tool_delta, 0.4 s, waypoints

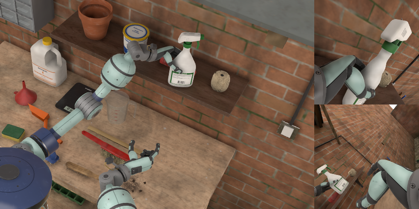R 94 1364 1049, 14 11 98, 99 -7 -13, 54, tips 15 0 124, 15 93 125, 6 43 74, -10 40 66. L 236 1282 1408, 79 52 -34, -40 1 -91, 54, tips 17 -13 124, 21 -83 126, 5 -80 125, -13 -76 121. Camera 1850, 7 73 68, 99 -10 0

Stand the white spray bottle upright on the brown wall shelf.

R500500501500500500499t500500500i500500500m500500499r500500500 L497497502500499499488t501500500i500499500m500499500r500500500
